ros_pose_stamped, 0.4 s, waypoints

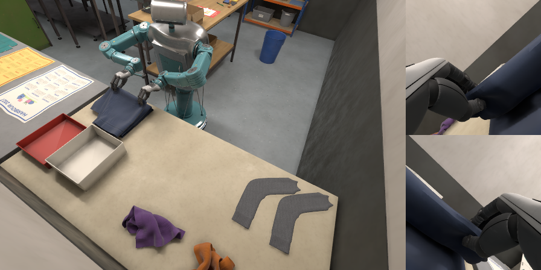R 576 -115 887, 72 0 -69, 69 1 72, 3, tips 16 41 123, 22 59 125, 5 59 126. L 576 91 887, 72 0 -69, -69 -1 -72, 2, tips 19 -41 123, 22 -59 126, 5 -57 125. Base. Camera 1140 789 1684, -56 -27 -79, -52 85 7
right_pose: {position: {x: 0.5758, y: -0.1155, z: 0.8873}, orientation: {x: 0.648, y: 0.653, z: 0.275, w: 0.277}}
right_gripper: {position: 0.0032}
right_thumb: {thumb_x: 0.0156, thumb_y: 0.0407, thumb_z: 0.1228}
right_index: {index_x: 0.0216, index_y: 0.0589, index_z: 0.1252}
right_middle: {middle_x: 0.0053, middle_y: 0.0589, middle_z: 0.1260}
left_pose: {position: {x: 0.5764, y: 0.0906, z: 0.8869}, orientation: {x: -0.653, y: 0.648, z: -0.277, w: 0.277}}
left_gripper: {position: 0.0017}
left_thumb: {thumb_x: 0.0190, thumb_y: -0.0413, thumb_z: 0.1229}
left_index: {index_x: 0.0222, index_y: -0.0594, index_z: 0.1258}
left_middle: {middle_x: 0.0055, middle_y: -0.0567, middle_z: 0.1252}
base: {forward: 0.0000, left: 0.0000, turn_left: 0.000}

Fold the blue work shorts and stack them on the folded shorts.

right_pose: {position: {x: 0.5589, y: -0.1154, z: 0.8713}, orientation: {x: 0.644, y: 0.648, z: 0.287, w: 0.286}}
right_gripper: {position: 0.0000}
right_thumb: {thumb_x: 0.0205, thumb_y: 0.0756, thumb_z: 0.1029}
right_index: {index_x: 0.0198, index_y: 0.0338, index_z: 0.1130}
right_middle: {middle_x: 0.0051, middle_y: 0.0445, middle_z: 0.1189}
left_pose: {position: {x: 0.5584, y: 0.0903, z: 0.8709}, orientation: {x: -0.648, y: 0.645, z: -0.286, w: 0.287}}
left_gripper: {position: 0.0000}
left_thumb: {thumb_x: 0.0204, thumb_y: -0.0756, thumb_z: 0.1037}
left_index: {index_x: 0.0194, index_y: -0.0328, index_z: 0.1129}
left_middle: {middle_x: 0.0048, middle_y: -0.0440, middle_z: 0.1183}
base: {forward: 0.0000, left: 0.0001, turn_left: 0.000}
